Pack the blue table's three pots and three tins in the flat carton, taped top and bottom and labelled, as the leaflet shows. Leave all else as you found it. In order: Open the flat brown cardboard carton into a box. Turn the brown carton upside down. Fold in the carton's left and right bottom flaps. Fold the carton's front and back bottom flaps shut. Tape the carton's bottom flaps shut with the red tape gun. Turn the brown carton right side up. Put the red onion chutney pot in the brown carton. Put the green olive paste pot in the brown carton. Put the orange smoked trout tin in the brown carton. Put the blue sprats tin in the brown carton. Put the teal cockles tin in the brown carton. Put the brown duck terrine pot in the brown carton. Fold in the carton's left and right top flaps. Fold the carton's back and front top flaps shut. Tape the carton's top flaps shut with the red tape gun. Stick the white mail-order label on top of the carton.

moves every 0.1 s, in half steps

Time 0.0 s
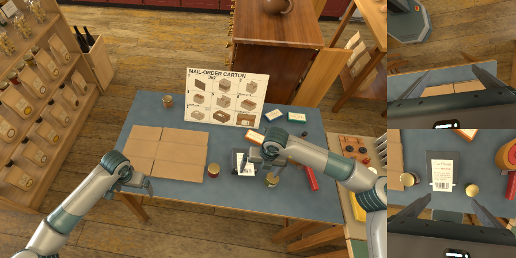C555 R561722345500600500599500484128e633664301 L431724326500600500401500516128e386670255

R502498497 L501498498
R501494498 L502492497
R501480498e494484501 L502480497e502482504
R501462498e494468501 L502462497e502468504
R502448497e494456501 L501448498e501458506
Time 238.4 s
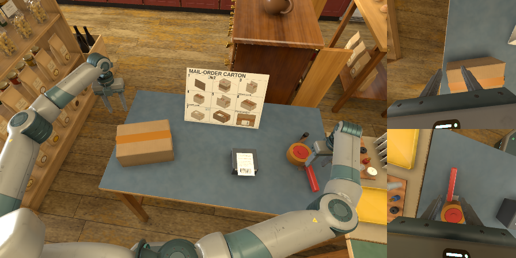C555 R630732359500600500400500499060e586658285 L400708423501600491599500514060e354649356

R499510494
R502524489500502500500
R505542489
R507556490
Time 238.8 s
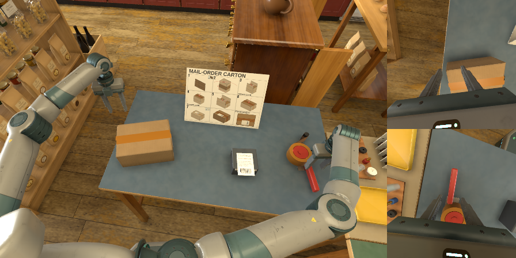C555 R631737358500600500400500500060e586659285 L400708423501600491599500514060e354649356

R503566492
R502570494
R498564496501502498500
R498554496
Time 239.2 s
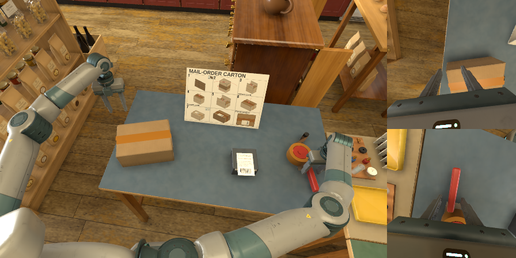C555 R631750357500600499400500500060e585663287 L400708423501600491599500514060e354649356

R497538498
R497522498
R497510498
hold
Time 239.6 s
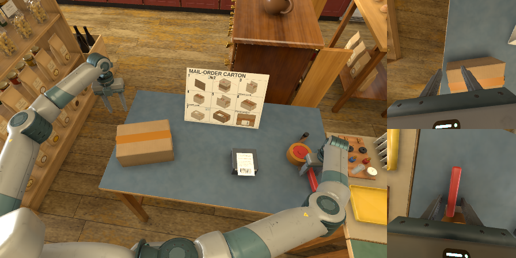C555 R631755357500600500400500501060e584666288 L400708423501600491599500514060e354649356

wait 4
R498494496
hold
hold
hold
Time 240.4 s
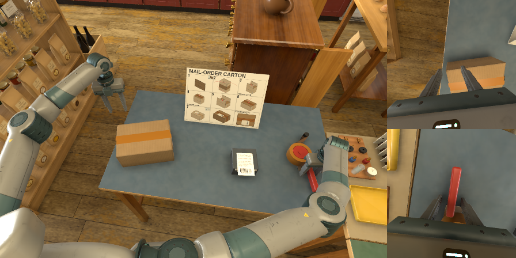C555 R631754357500600500400500501060e584666288 L400708423501600491599500514060e354649356

R497496498502500501460
R497496498500500500460
R497496498500500500460
R497496498500500500490
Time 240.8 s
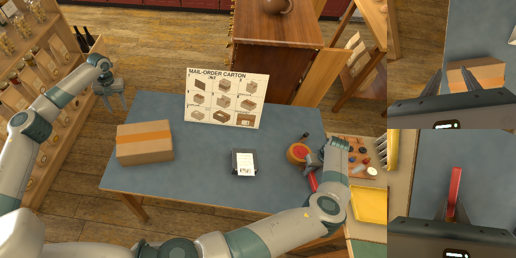C555 R631754357500600500400500500022e584665288 L400708423501600491599500514060e354649356

R498494499500500500490
R498478499500500500490
R496460499500498500500
R482436505499488497500
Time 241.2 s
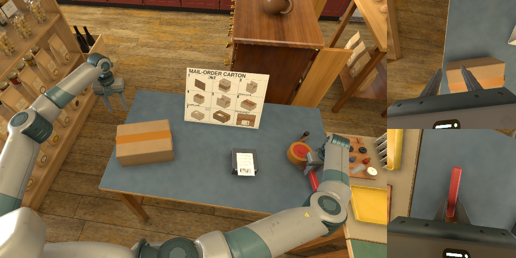C555 R631751357500600498400500499022e584665288 L400709424501600491599500514060e354649356

R464418510497476493500
R437408522495454487500
R413406535491436482500
R398408544487426479500
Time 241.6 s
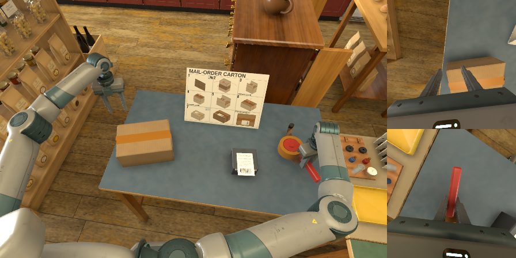C555 R620736362511599495405509469022e586659284 L400708423501600491599500514060e354649356

R393410548486422478500e494482527
R389416550485420480500e489482534
R387422549485418480500
R383432549485418480500
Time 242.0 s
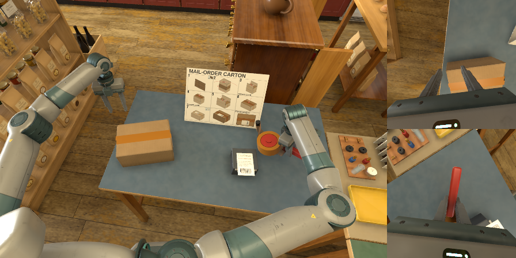C555 R601721371529596494435515426022e585656288 L400709423501600491599500514060e354649356

R381442550486418478500
R381454550486420478500
R385462548485424480500
R385466548483424479500
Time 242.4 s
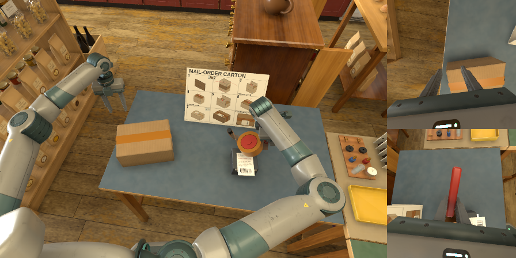C555 R580714381543590503481513403022e582656297 L400708423501600491599500514060e354649356

R381466550483420479500
R375466553483418479500e464492567
R375466553483418479500e463486565
R375468553483418479500
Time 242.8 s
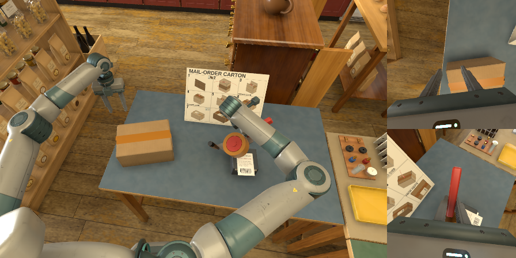C555 R559708391551584519534500406022e576655309 L400708423501600491599500514060e354649356

R373468552486418478500
R370468550489420478500
R369464544497420479500
R363456531513422480500e480490525
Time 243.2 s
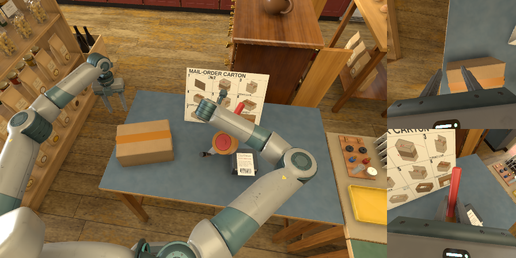C555 R536703401548577541574488434022e569653319 L400709424501600491599500514060e354649356

R358450517530424484500e493492510
R353446507541428482500
R351442503547430481500
R349442502549432478500
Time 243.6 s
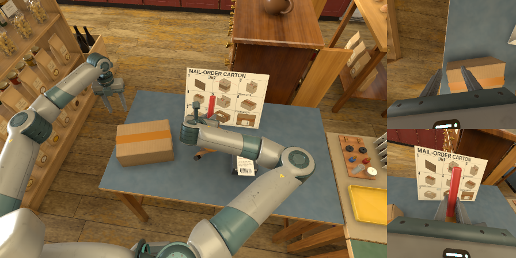C555 R509694403530556577595489471022e568654320 L400708423501600491599500514060e354650356

R350442500551436474500e480522523
R351444498553440471500e473526530
R351444496557444469500e469530535
R351446491554450467500e458532544
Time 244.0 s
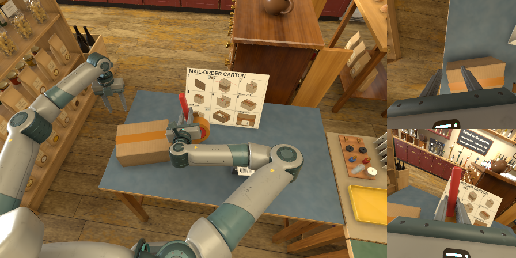C555 R483684404504522598597475502022e564658325 L400708423501600491599500514060e354649356

R349448487551458464500e438528559
R349454487534472460500e411512582
R351462488519484457500e378490598
R351470488509494455500e354478604
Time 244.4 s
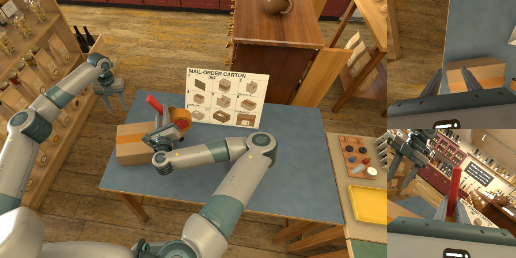C555 R456677403490504599586451510022e549661339 L400709423501600491599500514060e354649356

R349478487507496454500e340468597
R349488487506498456500e332474584
R350500486505498457500e330480569
R351514484505498460500e329488553 L505498496
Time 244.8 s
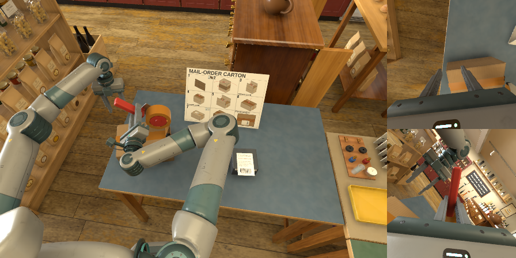C555 R429676401490503599570429509022e519656355 L400709423501600491599500514060e354649356

R353524482505498460500e332498538 L511500495
R356534480506498463500e336506524 L526506494
R360542478504498466500e341518510 L539512493500502500500
R361546476503498471500e347518501 L552516492
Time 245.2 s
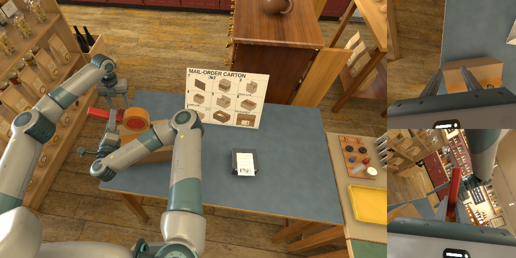C555 R403683399491502600553415507022e488657361 L404710423501600491599500514060e357650356

R363542475504500473500e350524490 L558520489
R364534476503500478500e360522482 L564524480
R371526476501498484500e376522476 L567530473
R389520478e399520475 L562534465
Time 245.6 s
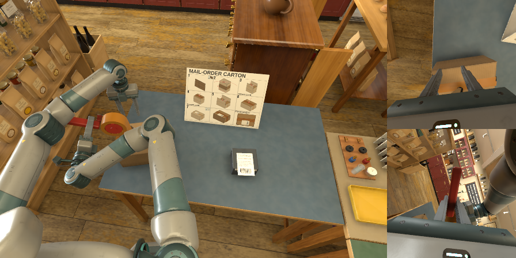C555 R378689395491502600542410506022e461662359 L416715420501600491599500514060e364653357

R409514482e416518474 L561538459
R425508486e434518477 L555540458
R437506489500500500500e444512479 L549538460
R461504493 L531536472
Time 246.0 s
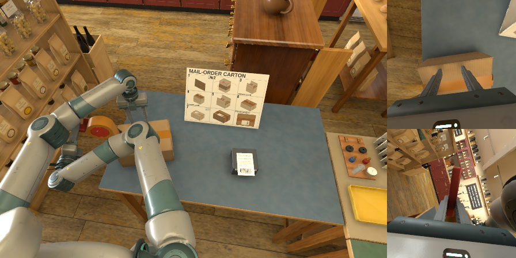C555 R364692393491502600543410506022e447665354 L425723413501600491599500513060e366658357

R482500495 L517532485e511516498
L506524494e510506500
L503518495e509500501
L502512497e506498499
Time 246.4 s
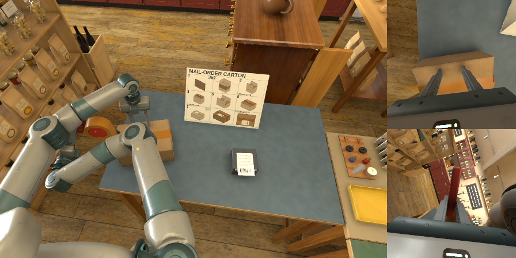C555 R363692393491502600543410506022e445665353 L426726412501600492599500514060e366659356

R503496499501500496500
hold
hold
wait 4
R507498500
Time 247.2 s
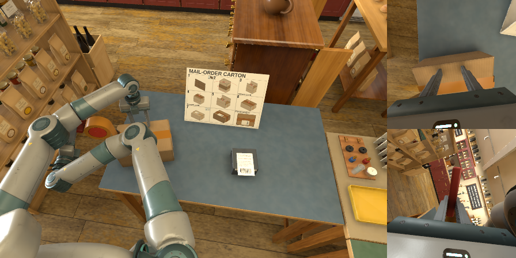C555 R363692393491502600542409506022e445665353 L426726412501600492599500514060e366658357

hold
hold
hold
hold
R500500500502498501500
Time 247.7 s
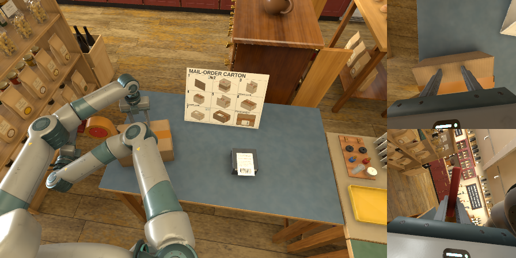C555 R364692393491502600542409506022e446665354 L426726412501600492599500514060e366658357

R497504501501498503500
R496510499501498506500
R492512497500498507500
R488508497
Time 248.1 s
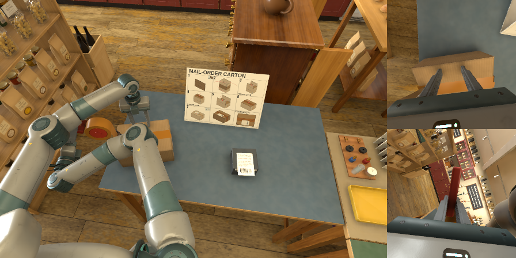C555 R362694393490502599545411506022e445667353 L426726412501600492599500514060e366658357

R481504497499498504500
R473502496
R467502495
R468502493499500504500
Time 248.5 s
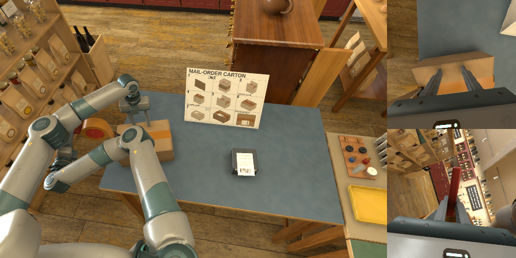C555 R358694393489501599544410506022e442668352 L426726412501600492599500514060e367658357

R473502494
R483504496499500502500
R489506498
R497506498
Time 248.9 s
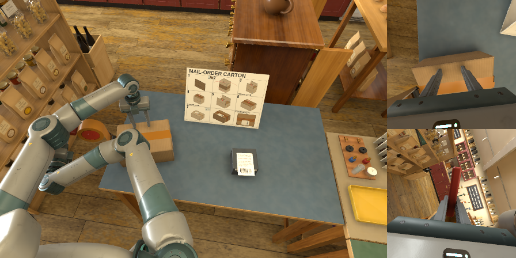C555 R354696392489502599545411506022e438670350 L426726412501600492599500514060e367658357

R501508498
R506506499
R507504500e502498501
Re503496502
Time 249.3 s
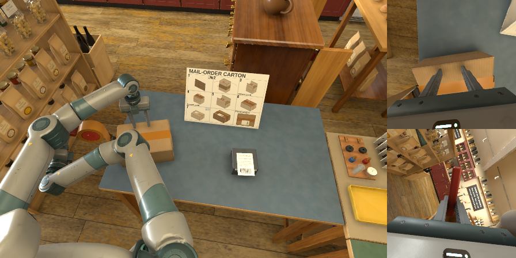C555 R353697392489501599546411507022e438671349 L426726412501600492599500514060e367658356

hold
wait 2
R506496502503500492500
hold
R506498502504500491500
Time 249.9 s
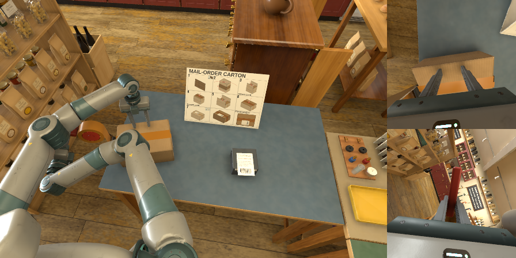C555 R353698392488501599546411507022e438671349 L426726412501600492599500514060e367658356

R509498501502500489500
R509504501
R511510502503500492500e509514501
R512518503e513530499
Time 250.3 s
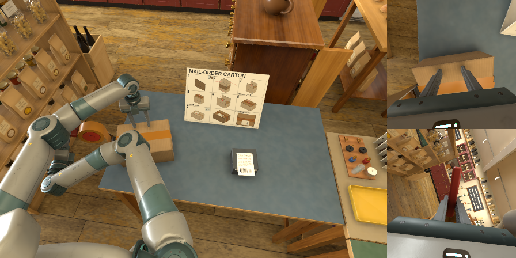C555 R353699392487501599545411507022e438672349 L426726412501600492599500514060e367658356

R515524503503500495500e516538498
R517526504501502496500e514538497
R517526504501502496500e512536496
R517524504501502496500e511536495
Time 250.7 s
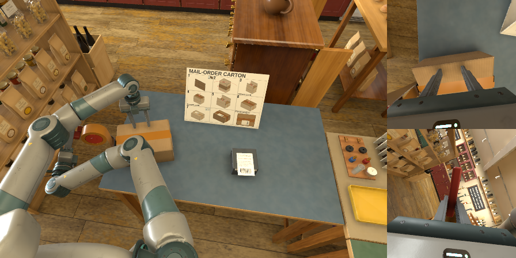C555 R354704392487501599548412507022e441679349 L426726412501600492599500514060e367658356

R515520503e511532495
R513512502e507520497
Re503506499
hold
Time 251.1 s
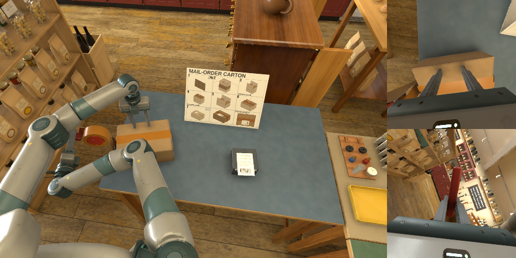C555 R355706392487501599549413507022e442684348 L426726412501600492599500514060e367658356

hold
R517498504502502497500
R524494507501502503500
R540482508498502513500
R555468508498502525500e551500520
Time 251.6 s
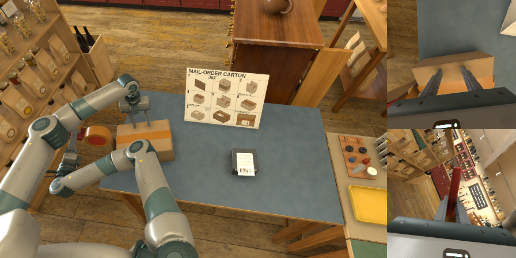C555 R356706392487501599553416508022e445685349 L426726412501600492599500514060e367658357

R567456512498502532500e562500523
R571452512497502537500e566498523
R567452512496502534500e564500519
R558458508498502528500e553500514
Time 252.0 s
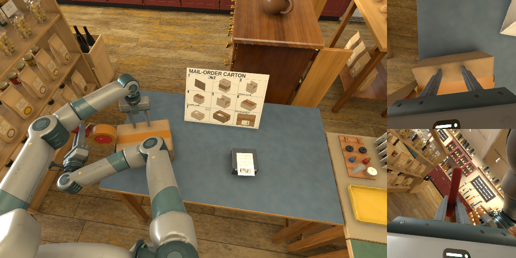C555 R368698394486501599575435511022e457686352 L426726412501600492599500514060e367658357

R531472504e524498507
R500488500503504495500e490492500
R460504495505502479500e451488491
R429512491504502469500e425484483
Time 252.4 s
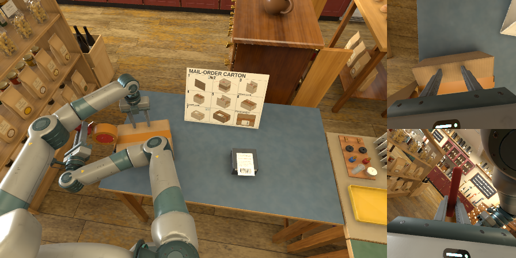C555 R369696394488501599577437510022e457686352 L426726412501600492599500514060e366658357

R420516487504500469500e421488478
R431516487502500475500e431492477
R460508492501498484500e463494487
R483502496e485496494
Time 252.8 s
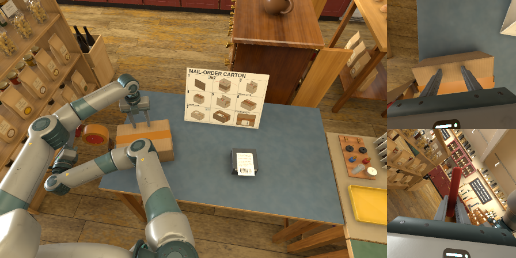C555 R356699392488501599567426508022e444684348 L426726412501600492599500514060e367658357

Re500498500
hold
hold
R495486497503500488500 L502498497498500499460
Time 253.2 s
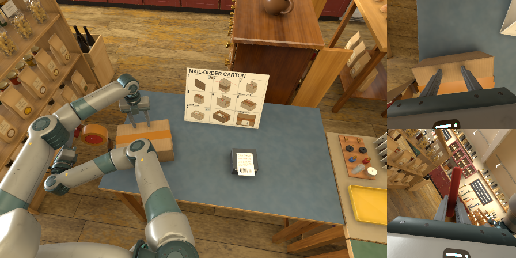C555 R355699392487501599566426509022e444684348 L426726412501600492599500514060e367658356

R488476497504500476500 L501484498498500499460
R481466497505500467500 L492466509500500500460
R479462495506500463500e472450503 L479446520500500500479
R487472494507500461500e481454504 L465440534
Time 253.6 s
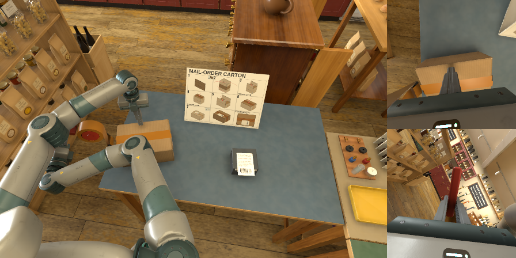C555 R352695392487501599553416507022e440678349 L425722414501600491599500514000e367655357

R505484496506500463500e497464508 L455442545
R538496504505500472500e526476518 L449454543
R574500509502500482500e557482529 L447464532
R604498515502500489500e590486539 L444472518502502501500
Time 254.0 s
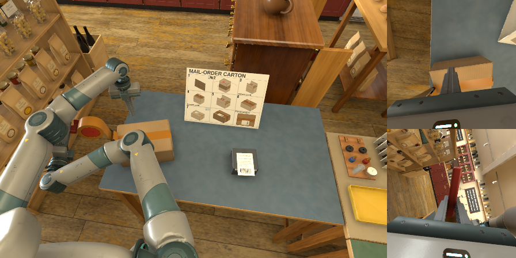C555 R357693393487500599537407505022e443673351 L416713422502600491599499514000e368650357

R622496515500500493500e608488540 L443476510
R636494517e624486538 L446480502
R645490518501502498500e635486533 L450484495
R651486520502502501500e643482527 L457490485
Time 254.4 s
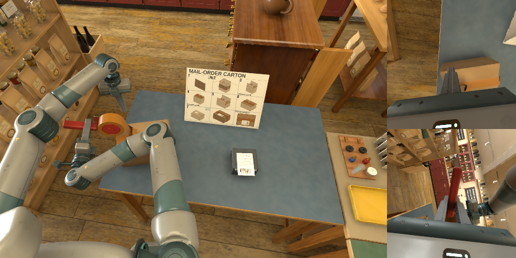C555 R380693396487501599535406506022e465670358 L406710424502600491599499513000e360648357

R652486518501502503500e645480518 L459492475
R640486515e636478510 L458494452
R626488510e624480502 L456494426502500501500
R620492509e620482494 L452494403
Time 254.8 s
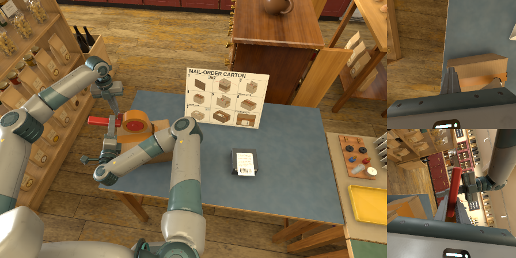C555 R405691399487501599537407506022e489667360 L398709417501600492599500513000e344648355

R627496509e633484486 L446494384503500499500
R639500509e647482476 L443494370503498499500
R649506509e652480465 L442496364
R647508508e648478456 L444496365500500500500
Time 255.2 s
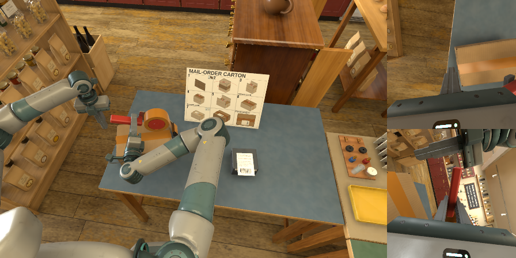C555 R429692401487501599537407506022e515664356 L388708396501600496599500513000e320649347

R643510507e641482446 L449496379500500500500
R640510508501502498500e637482436 L458496402500500500500
R641512509e641480424 L474498439
R644514508e636480413 L489498471
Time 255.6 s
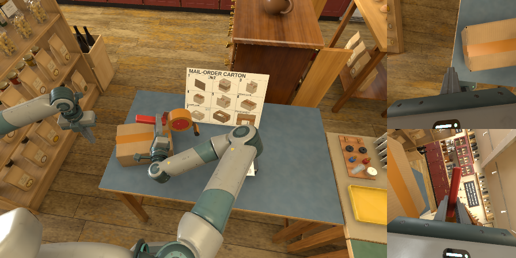C555 R455694402487501599537407505022e541660344 L379708378501600498599499513000e305650339

R647516508
R649516509e633500382
R649516509e622506373
R648516506e609508368
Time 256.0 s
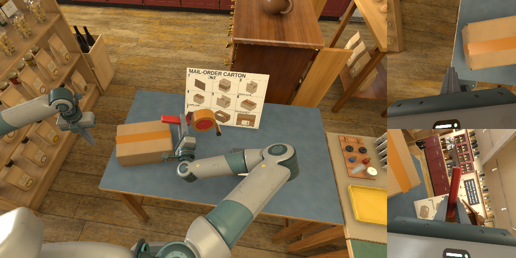C555 R482698404487501599537407505022e565659323 L379707377501600496599500513000e304650339

R646518505e594506368
R645520507e576502377
R644518508e562494387
R642508504498508503500e547490402
